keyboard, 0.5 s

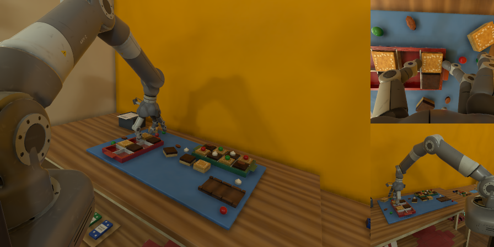R -167 380 932, -12 98 13, 59 -4 81, 48, tips 0 -37 176, 30 110 168, 0 35 178, -30 110 168. Base. Camera 437, 3 32 95, 100 -9 0

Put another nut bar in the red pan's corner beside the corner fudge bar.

> f1 z6 thumb 0 -6 1 middle 0 9 2
